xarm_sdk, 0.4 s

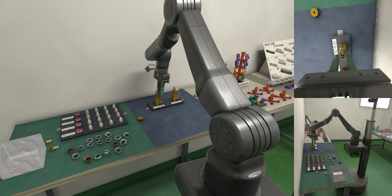R 686 -5 894, -1 8 -100, 99 12 0, 24. Base. Camera -219 316 1358, 86 -22 -47, -27 -96 -3
arm.set_servo_cartesian([686.3, -4.5, 893.9, -180.0, -4.8, 96.8])
arm.set_gripper_position(184)
base.move(0.0, 0.0, 0.0)

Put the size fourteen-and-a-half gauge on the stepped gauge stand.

arm.set_servo_cartesian([685.9, -4.1, 912.0, -180.1, -4.8, 96.8])
base.move(0.0, -0.2, 0.0)
